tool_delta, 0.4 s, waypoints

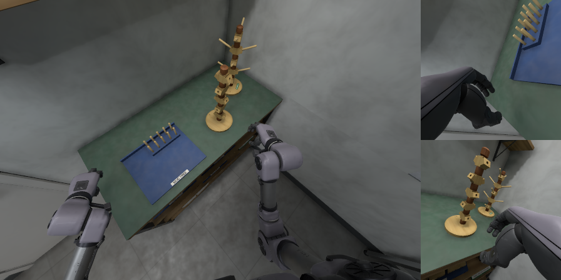R 189 574 303, -23 93 29, 6 -29 96, 43, tips 15 18 124, 23 75 125, 5 75 125, -11 40 66, -27 38 60. L -478 615 99, -42 90 10, 14 17 -98, 44, tips 15 -17 124, 23 -76 125, 5 -76 125, -11 -40 66, -27 -38 59. Base. Camera 752, 0 90 44, 100 0 0

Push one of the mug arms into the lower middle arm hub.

R568632419515489500501t500499500i500500500m500500500r500500500l500500500 L500500500500500500500t500501500i500500500m500500500r500500500l500499500 B500500500
